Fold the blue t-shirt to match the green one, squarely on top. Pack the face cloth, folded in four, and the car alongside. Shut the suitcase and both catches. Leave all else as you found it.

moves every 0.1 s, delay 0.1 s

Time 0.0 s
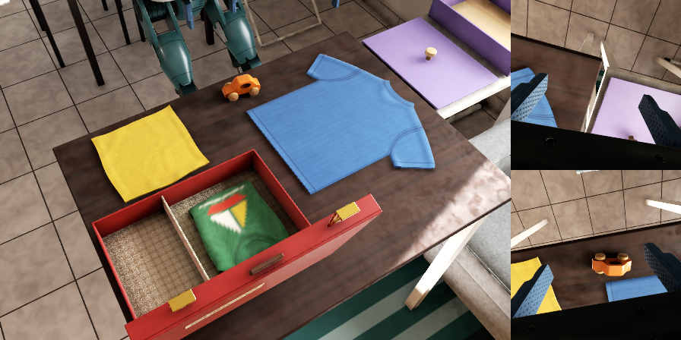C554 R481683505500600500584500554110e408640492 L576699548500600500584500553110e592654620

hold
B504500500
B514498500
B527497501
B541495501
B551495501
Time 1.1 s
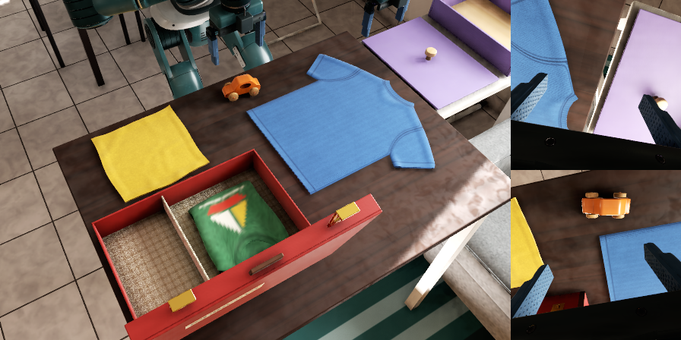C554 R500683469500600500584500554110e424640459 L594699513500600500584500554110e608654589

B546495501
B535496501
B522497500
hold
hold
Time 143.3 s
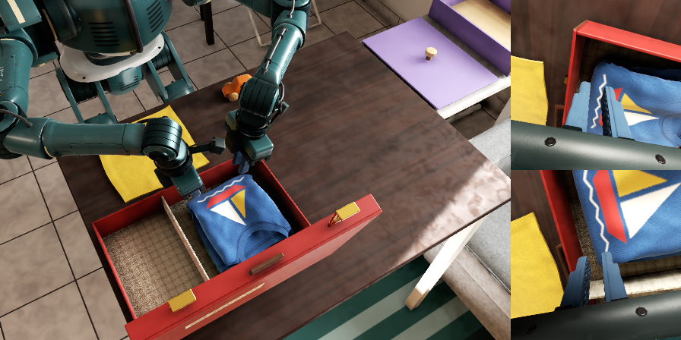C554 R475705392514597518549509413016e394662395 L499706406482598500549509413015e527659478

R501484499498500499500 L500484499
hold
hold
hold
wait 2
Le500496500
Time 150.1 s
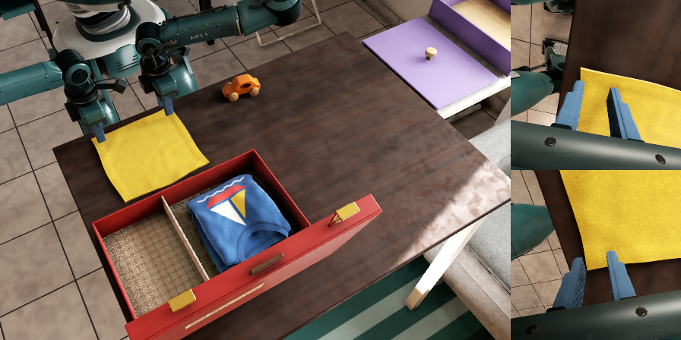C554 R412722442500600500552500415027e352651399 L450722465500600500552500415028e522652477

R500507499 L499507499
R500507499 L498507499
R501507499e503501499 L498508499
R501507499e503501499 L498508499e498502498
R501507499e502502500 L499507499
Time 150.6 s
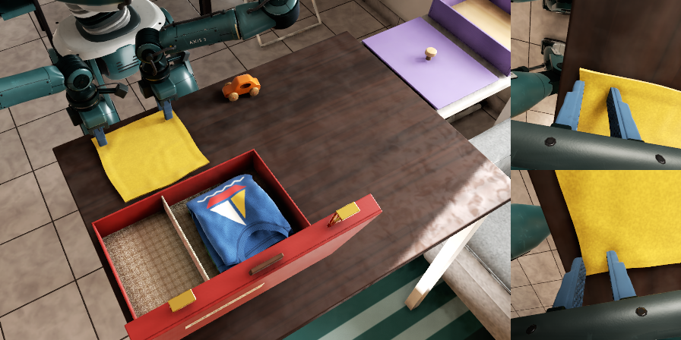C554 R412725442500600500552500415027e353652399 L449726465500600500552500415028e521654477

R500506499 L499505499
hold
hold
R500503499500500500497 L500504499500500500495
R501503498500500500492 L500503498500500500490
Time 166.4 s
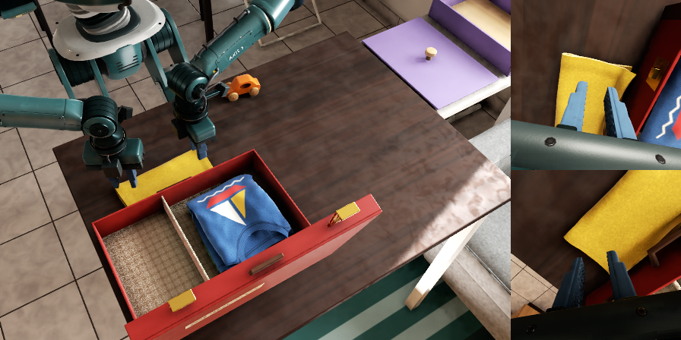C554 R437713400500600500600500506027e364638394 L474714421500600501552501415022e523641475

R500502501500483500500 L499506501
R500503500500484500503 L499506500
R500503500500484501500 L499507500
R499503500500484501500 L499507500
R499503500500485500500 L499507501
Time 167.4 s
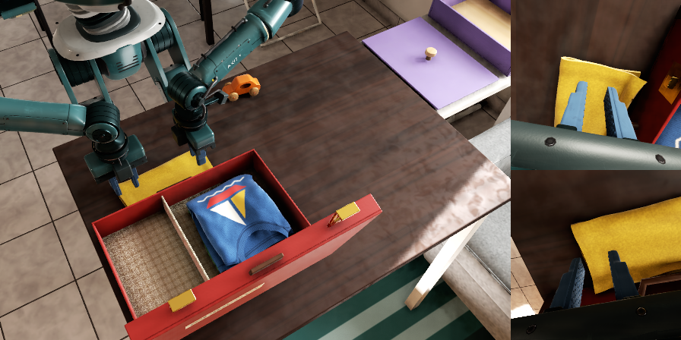C554 R437718400500600501585500552030e365639394 L473720422500600501552501415022e522645475

R500507500
hold
hold
R500502500 L500502500
R500505500 L500505500
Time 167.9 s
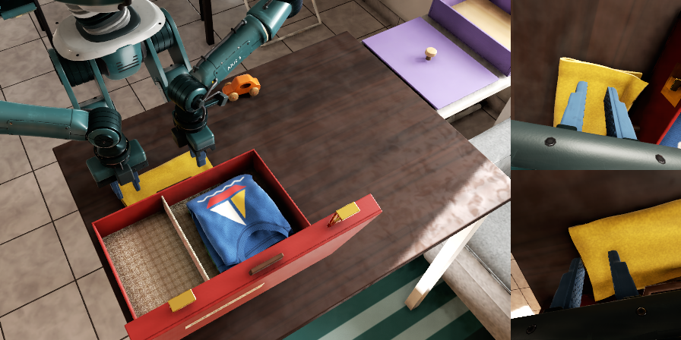C554 R437721400500600501585500552030e366641394 L473721422500600501552501414022e522645475

R500507500 L500507501
R500508500 L500508500
R501508500 L500508500
R501508500 L500508500
R500507500 L499507500
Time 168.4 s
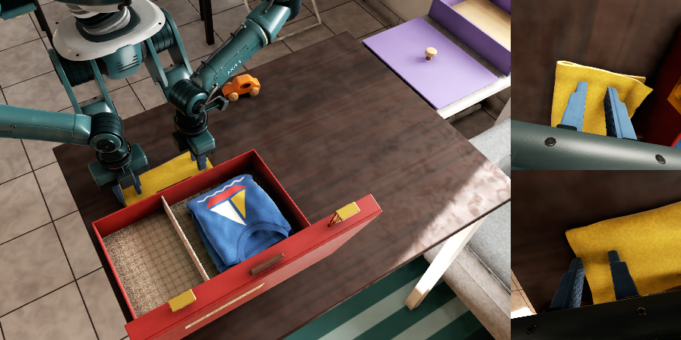C554 R437724400500600501585500552030e367642394 L473725422500600501552501415022e522647475

R500506500 L499506500
R498504502 L498504502
R497504505 L497503505
R495504508 L495502508
R493503510 L494502510
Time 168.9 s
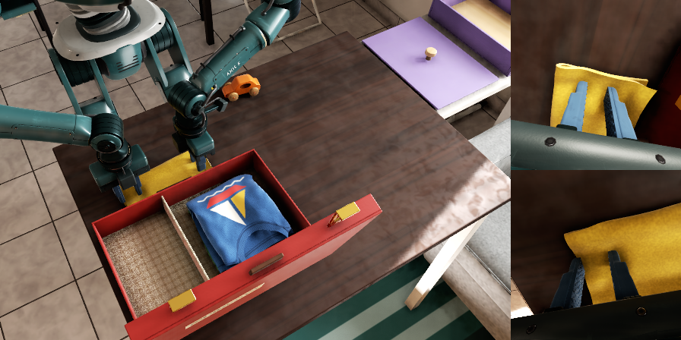C554 R437726401501600500585499552030e366643394 L473727423500600500552500415022e521649475

R492503511 L494502511
R492504512 L493502512
R492503513 L493503512
R491503513 L493503512
R491504513 L493502513
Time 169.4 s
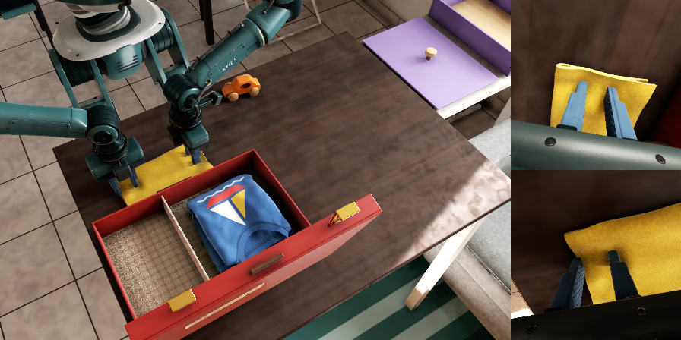C554 R434726406501600500585499552030e364643394 L469727429500600500552500415022e522649476

R491503512 L493502513
R492503512 L494503511e500499500
R492503510 L494503510
R493503509 L495502509
R494503508 L496502509
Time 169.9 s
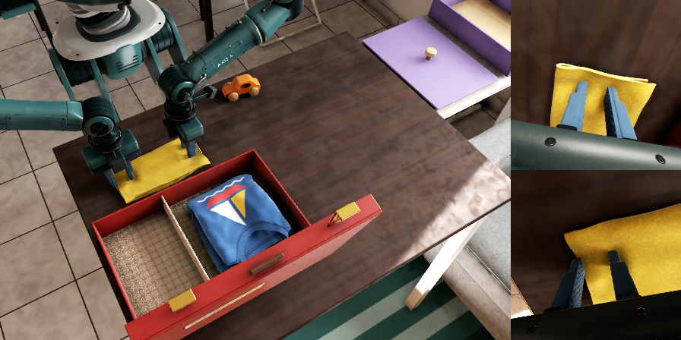C554 R430726412501600500585499552030e362643395 L466726434500600500552500415022e523648477

R496503505
L499503503
hold
hold
R499503502500500501495
R500503502500500501490
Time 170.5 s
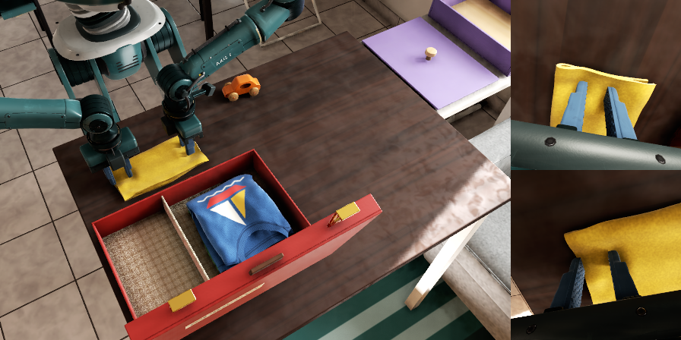C554 R430726413501600500585499552030e361644395 L465726435500600500552500415022e523649477

R501503502
R501503501500500500496
R501503501
R501503501500500501494
R502503502
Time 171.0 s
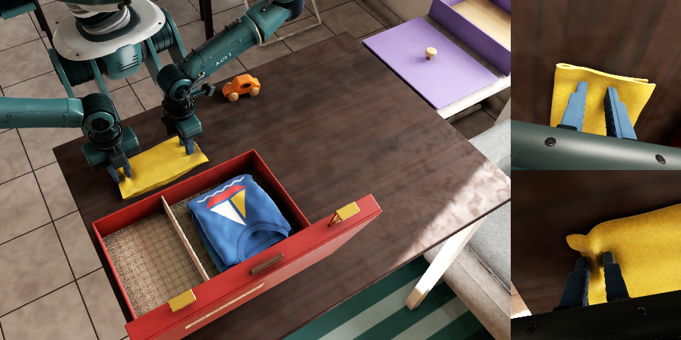C554 R431726414501600500585499552015e362644395 L465726435500600500552500415022e523649477

R501503502501501501496
R502503502
R501504501500500500500
R501503501
R501503501500500500497
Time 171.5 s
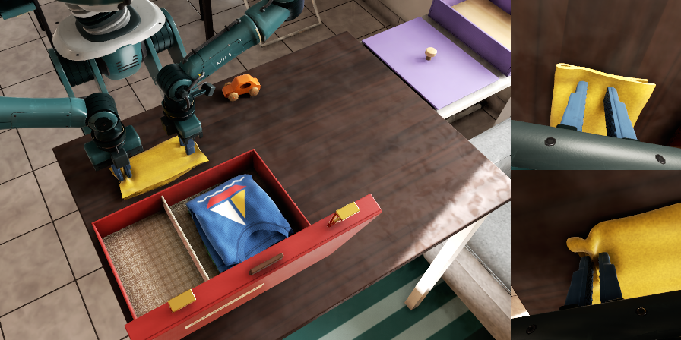C554 R431726414500600500585500552009e363644395 L465726435500600500552500415022e523649477

hold
hold
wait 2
R500504500501500500490
hold
R499503500
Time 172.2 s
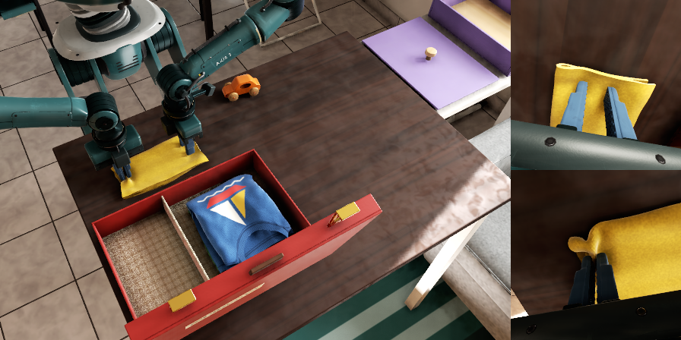C554 R432726414500600500585500552004e364644395 L465726435500600500552500415022e523649477

hold
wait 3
R499502500500500500510
R499500500500500500515
R499497500
R499495500500500500510
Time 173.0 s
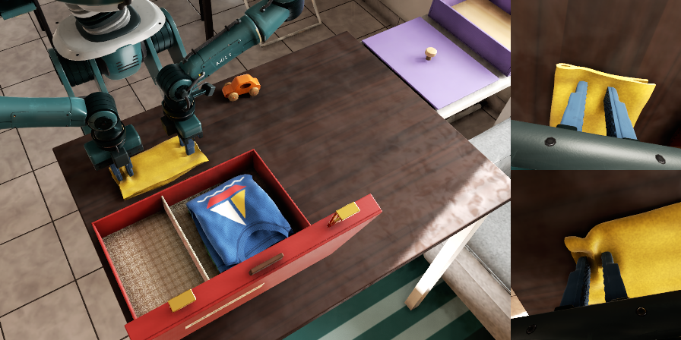C554 R432725414500600500585499552019e363644395 L465726435500600500552500415022e523649477

R498495499
R498497498501500499508
R496499495502500497500
R495500494503500495508
R494501494504501494500
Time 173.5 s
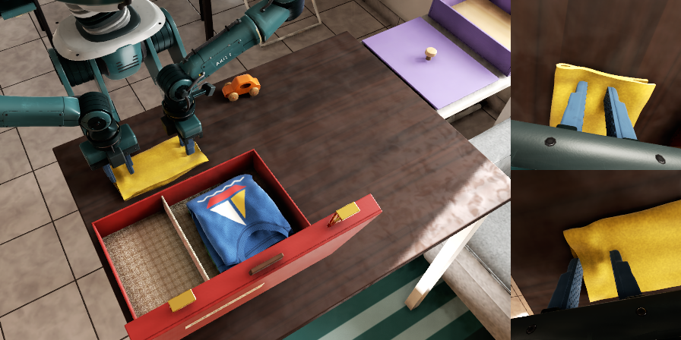C554 R430724413503600502585496552038e360643395 L465726435500600500552500415022e523649477

R496502495503501494500
R498503497502500497500
R500505499
R500507500 L500502501500500500500
R500508500
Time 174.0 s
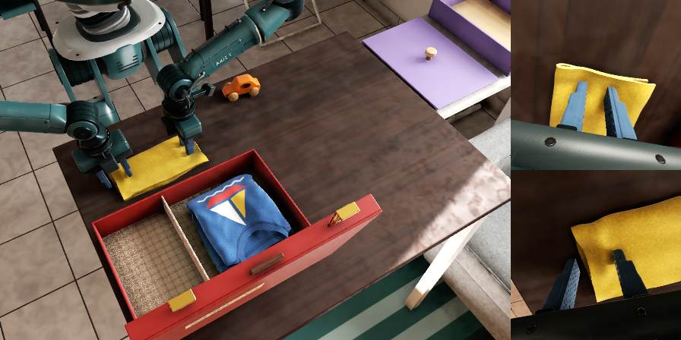C554 R429725411509599506585489552042e354643397 L465726435500600500552500415022e523649477

R500505500
hold
hold
R501502501500500499495
R502502501501500498490
R502502501
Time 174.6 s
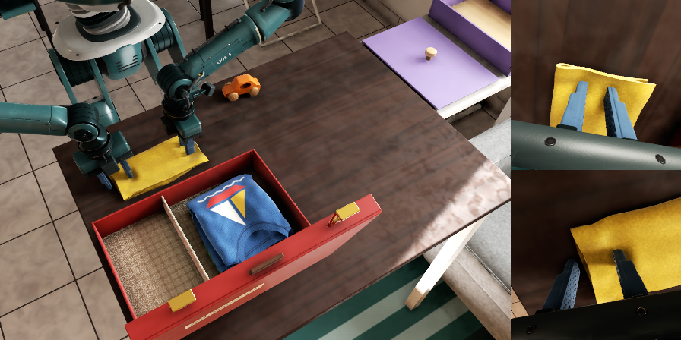C554 R429726412510599506585488552038e354644397 L465726435500600500552500415022e523649477

R501502501501500499494
R502502502501500498500
R501503501502500498495
R502502502502500497500
R501502501502500497494
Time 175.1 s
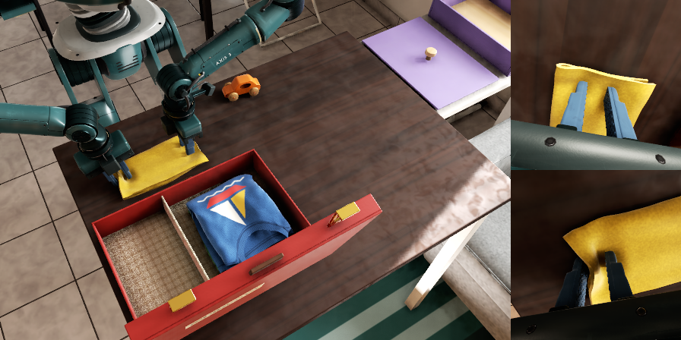C554 R430726412514599509584483552022e353644397 L465726435500600500552500415022e523649477

R502503502503500496500e497499501
R502503502503500496495
R503503503505500493500
R502503503507500491493
R503503503506500491500
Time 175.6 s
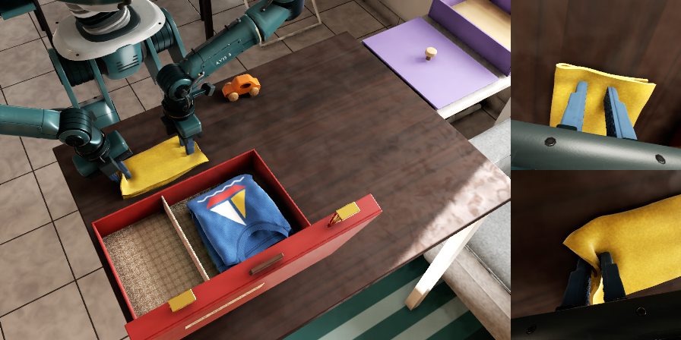C554 R431726413522597513582474550014e349644398 L465726435500600500552500415022e523649477

R502503502504500493500
R500504501503500496500
hold
hold
hold
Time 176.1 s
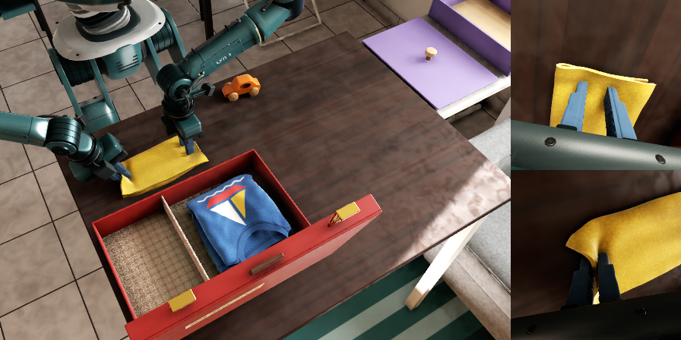C554 R432726413533592520579462548008e345645400 L465726435500600500552500415022e523649477

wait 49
R500502501500501501500 L500497501
R500500501499501502500 L500492502
R500498501498500503500 L501487501
R500497501498500503500 L503485501
R501494501498500504500 L503483502
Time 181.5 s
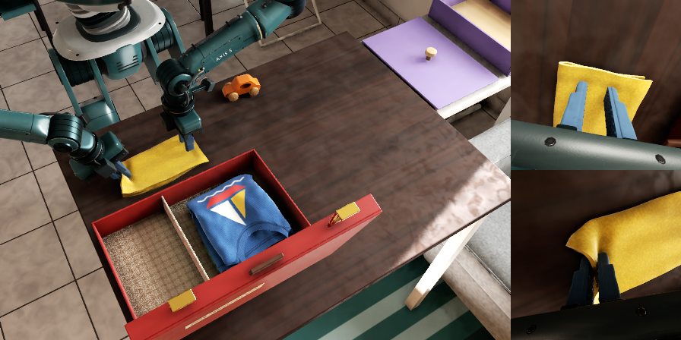C554 R432725414531593518580464549007e346644400 L465723436500600500552500415022e524647477

R502491501497500505500 L504482503
R503489502497500506500 L506482504
R504488502496500506500 L509481506
R505487502496500507500 L516480511
R507487504496500507500 L524479516
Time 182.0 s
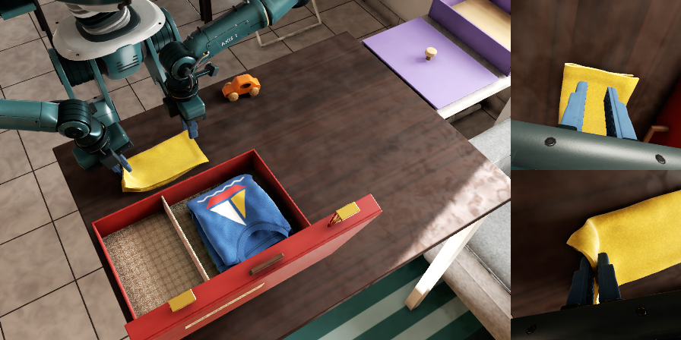C554 R433720415521597513583475550007e350642398 L469713438500600500552500415022e528642480

R508488505496500507500 L532479521e525482530
R509489505495499507500 L537481525e526483537
R510489506495500508500 L539483526e525486542
R511490506495500508500 L538485525e522488543
R511492507496500507500 L535489524
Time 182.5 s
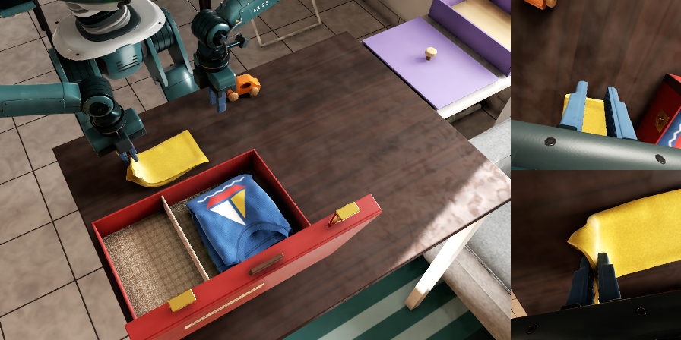C554 R438713417508600505585490552007e362639394 L487702450500600500552500415022e541634497

R512492507496500507500 L533491522
R513493507496500507500 L531492520
R513494508495500507500 L531493519
R513496508495500507500 L529494518
R514497509496500507500e535495503 L527495517
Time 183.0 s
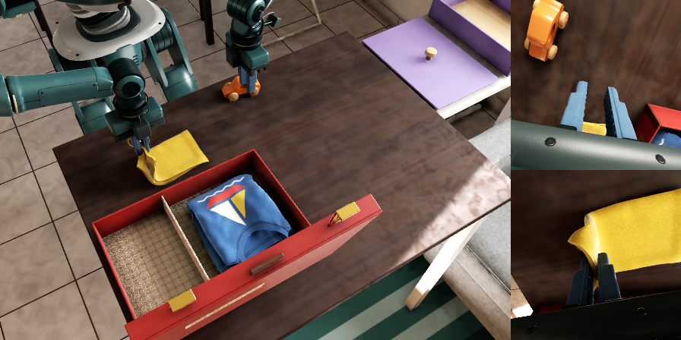C554 R444710421495600497585505552007e378637393 L504698460500600500552500415022e548631518

R514498508496500507500 L525497515
R514499508495500507500 L523498514
R514501508495500507500 L521499513
R513502509496500507500 L518499511
R513503508496500507500 L511499506
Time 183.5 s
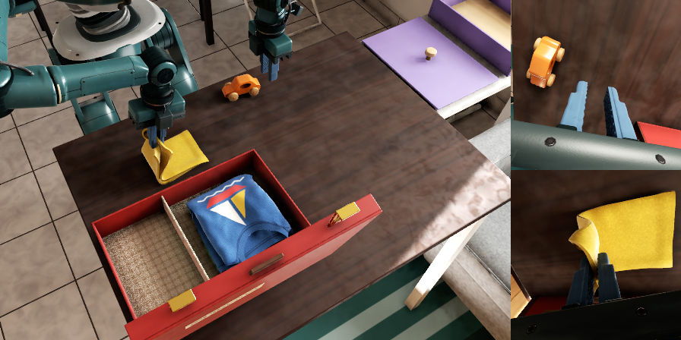C554 R452709426483598489584521551007e396636395 L516697468500600500552500415022e550630533

R512505507496500507500 L504500502
R512506507495500507500
R511507507495500507500
R510507506495499507500 L500500500
R509509506496499507500
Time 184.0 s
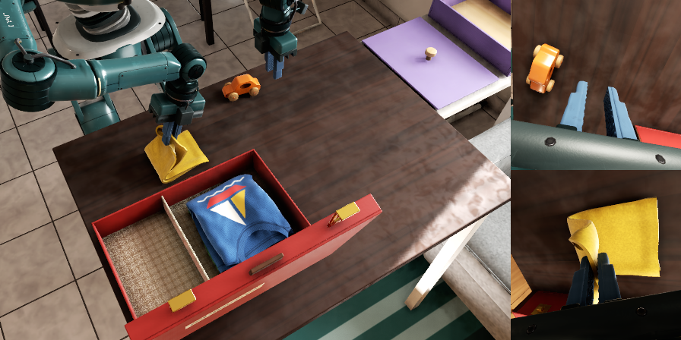C554 R458712429470594482580535548007e411638401 L518696469500600500552500415022e549630536

R508510505496500507500
R507511504496500507500
R506511503495500507500
R504512503495500507500
R503512503496500506500
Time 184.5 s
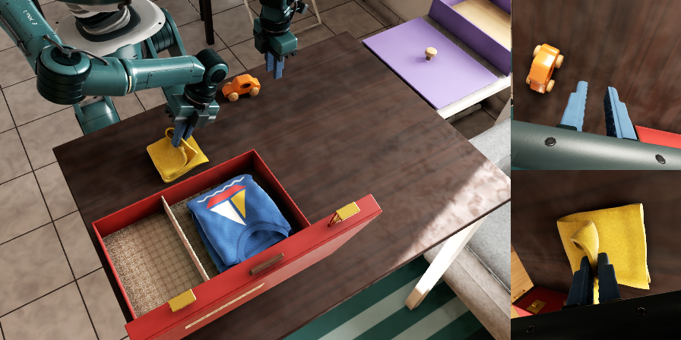C554 R462718432458587475574549545007e423642409 L518696469500600500552500415022e549630536

R502510501497500505500
R501506501498500503500
R501502500
hold
hold
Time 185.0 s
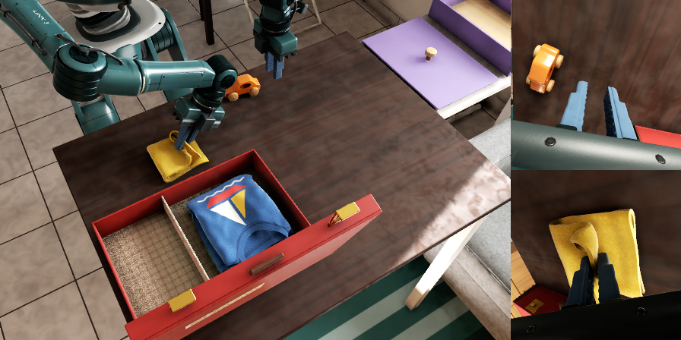C554 R463721432453583471571555543007e428645414 L518696469500600500552500415022e549630536

R500500500502500497519
R500500500504500494500
R502500501505500492500
R504500502505500491500
R505501503506500491500
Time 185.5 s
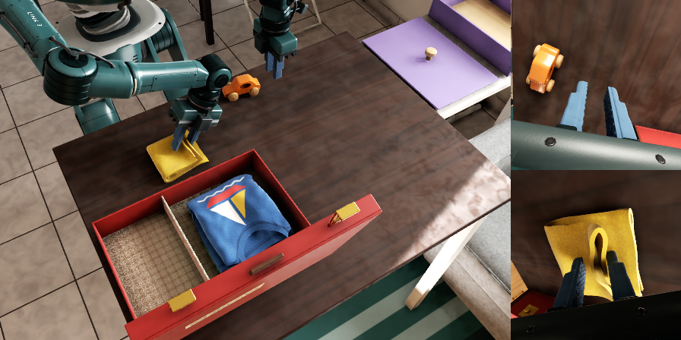C554 R463721433460589476576546546026e425645411 L518696469500600500552500415022e549630536

R505501503506500491500
R505501504506500491500
R505501504505500492497
R506502504504500493500
R507502505504500493497
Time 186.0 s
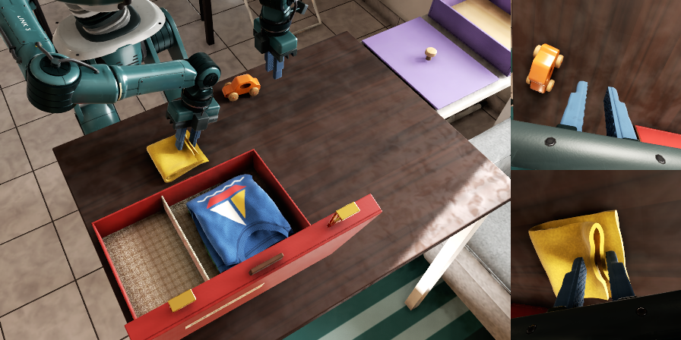C554 R466722434475596485582529550023e418644407 L518696469500600500552500415022e549630536

R508501505505500493500
R508501504505500493497
R508501505504500494500
R508501505503500495500
R509501506503500495500
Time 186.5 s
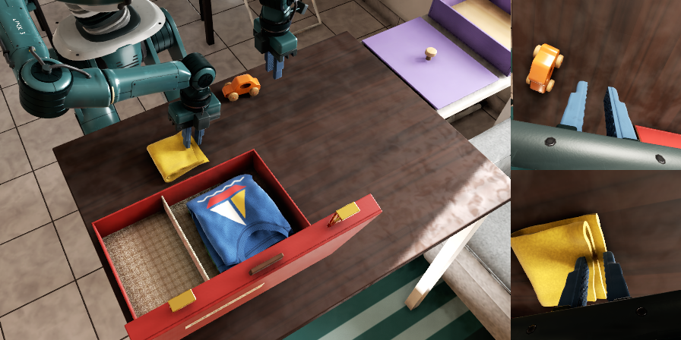C554 R470722437487599492584515551019e415646405 L518696469500600500552500415022e549630536

R508501505503500495500
R506500504502500495500
R504499502502500496503
R502497502502500497500
R501495501502500498500
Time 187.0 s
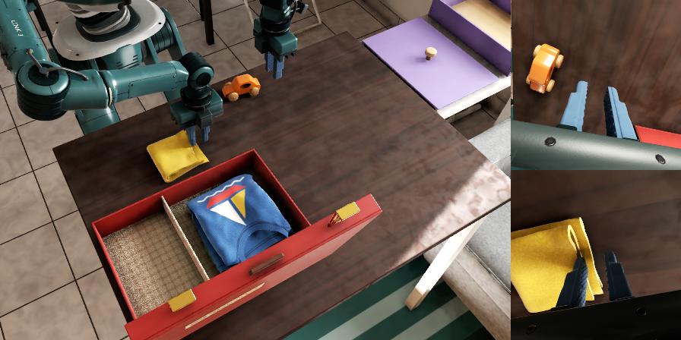C554 R473722439495600497585506552022e414647404 L518696469500600500552500415022e549630536

R500491500501500498500
R500488499501500498500
R498485499501500498500
R498483498501500498504
R497481498501500498500
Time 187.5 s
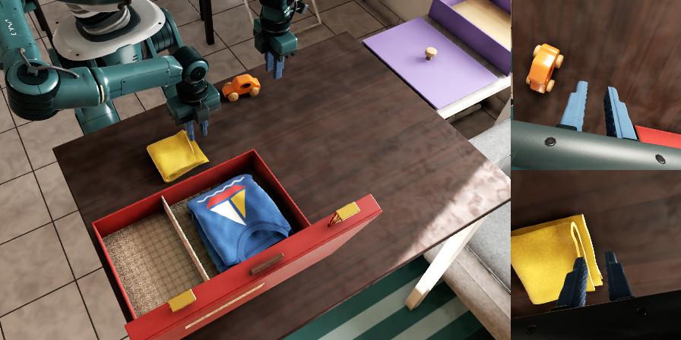C554 R473716439498600499585502552022e411644402 L518696469500600500552500415022e549630536

R496481497501500499500
R497487498
R499495499
hold
hold
hold
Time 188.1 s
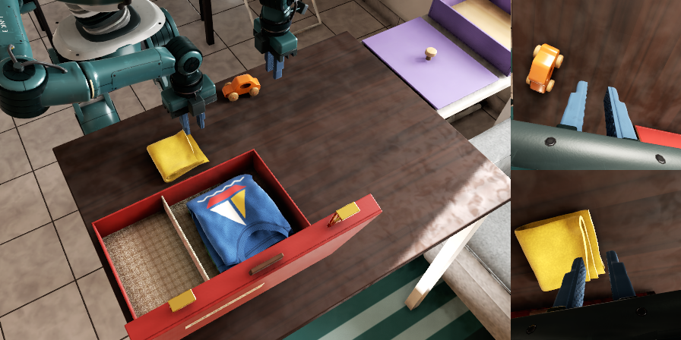C554 R472710438500600500585500552026e408641400 L518696469500600500552500415022e549630536

hold
R497502497500500500507
R493503493500500501517
R490504490499500502500
R490505490499500502517
R491506490498500502500
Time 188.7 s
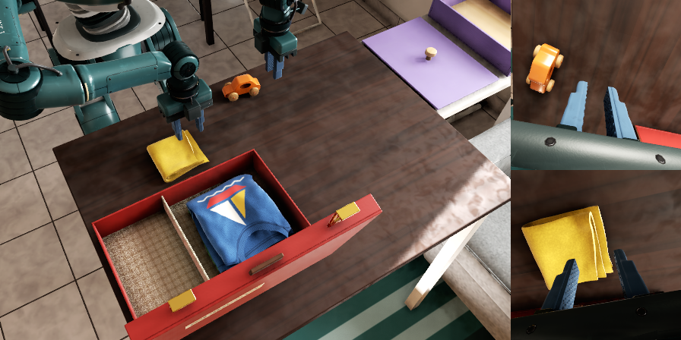C554 R469711435498600499585502552047e406641399 L518696469500600500552500415022e549630536

R491507490498500503517
R491509490498500503500
R492510491498500503518
R494510494498500503500
R496510497498500503500
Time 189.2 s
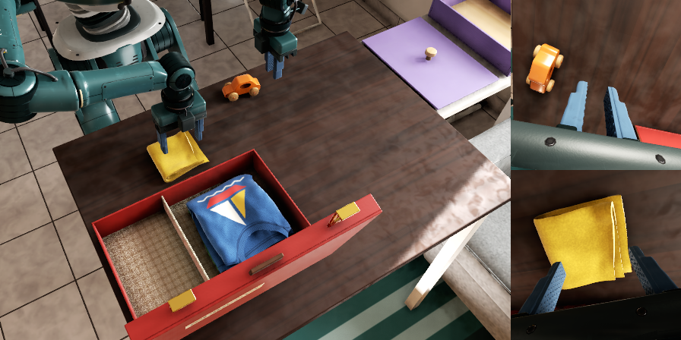C554 R464716430493600496585508552081e403642398 L518696469500600500552500415022e549630536

R498511498499500502500
R499512499
R500512500
R500512501
R500511501
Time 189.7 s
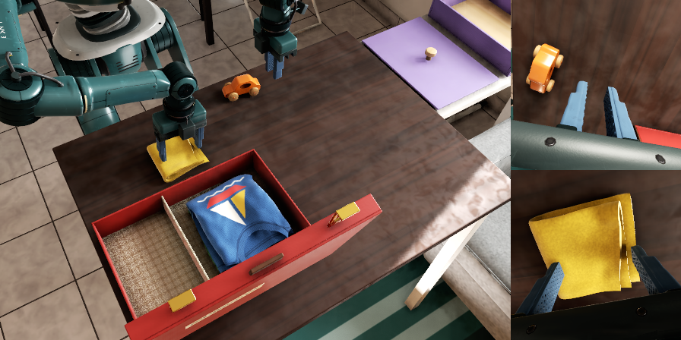C554 R464722429491599494585511552082e404644399 L518696469500600500552500415022e549630536

R500509500
R500505500
R500502500
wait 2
R501502500500500501496
R502502501500500501492
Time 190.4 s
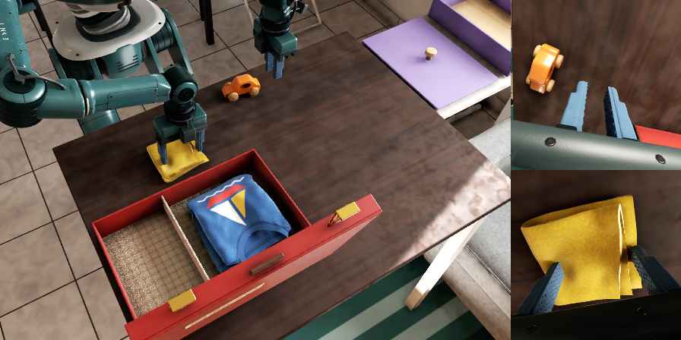C554 R464724429491599494585510552082e404646400 L518696469500600500552500415022e549630536

R502502501
R501502501499500501495
R502502501
R502502501499500501496
R502502502
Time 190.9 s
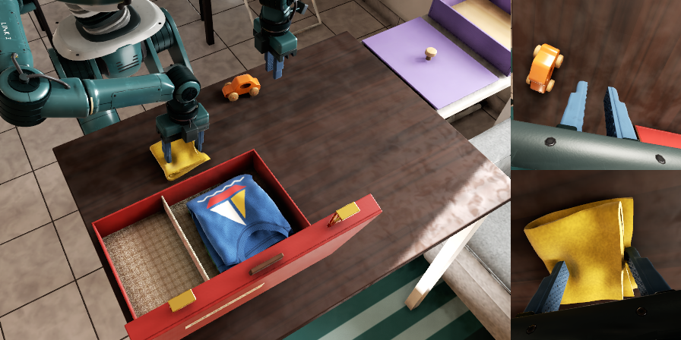C554 R465725430490599494585512552069e406646400 L518696469500600500552500415022e549630536

R501502501500500501500
R501502501500500501500
hold
hold
hold
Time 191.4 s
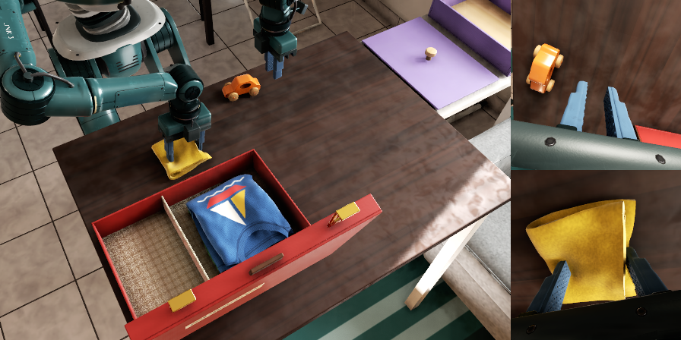C554 R465724430489599493584513552065e408646401 L518696469500600500552500415022e549630536

R500500501
R501498501500500500503
R501496501
R501494500500501500500
R500493500500503498497
R500493500499507497495
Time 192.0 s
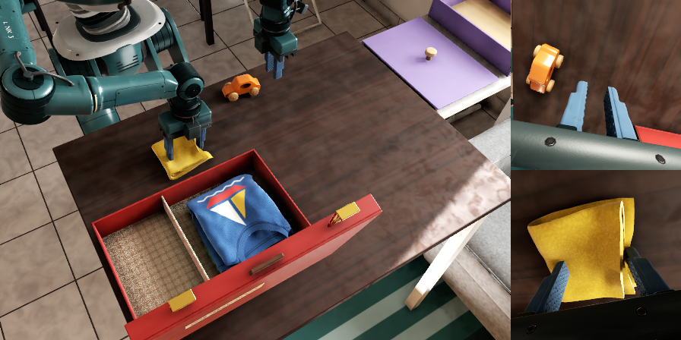C554 R466723431489599493585513552068e408645401 L518696469500600500552500415022e549630536

R499493501498512495500
R498492503498515493497
R496491505498517492500
R495491506498517492497
R494492507498517493500
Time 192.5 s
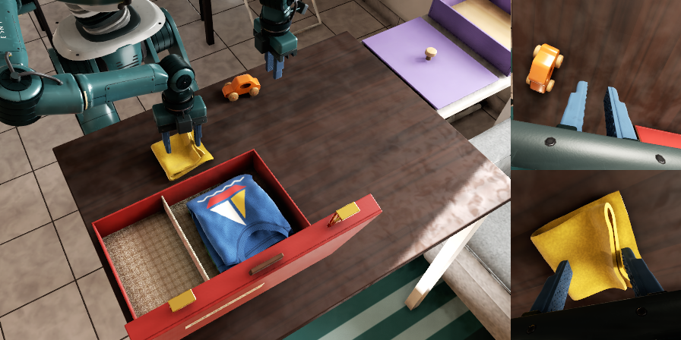C554 R465719432497600492595506532060e403644399 L518696469500600500552500415022e549630536

R492493507498516493497
R491494507498515493500
R491494507498514494500
R492495507498512495500
R493496506498510496500
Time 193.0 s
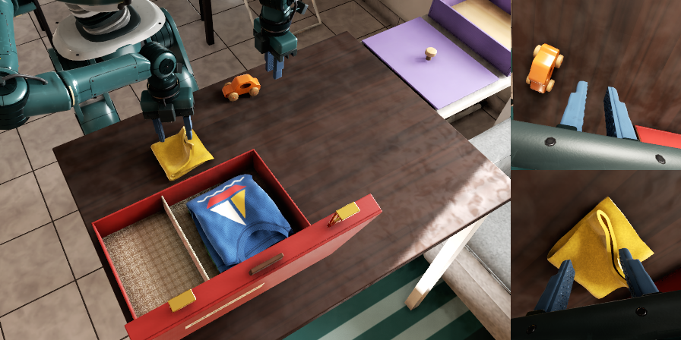C554 R461715435507599488600494504054e398645397 L518696469500600500552500415022e549630536

R496497504499506498500
R499499502500502499497
hold
hold
hold
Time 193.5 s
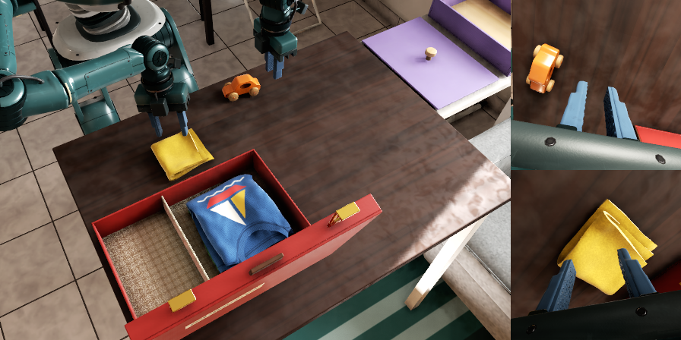C554 R459714437509598485599490494051e397645397 L518696469500600500552500415022e549630536

hold
R499500501500504499500
R498501503500508498500
R498502504500510497500
R498502504500511496497
R498502504500513495500
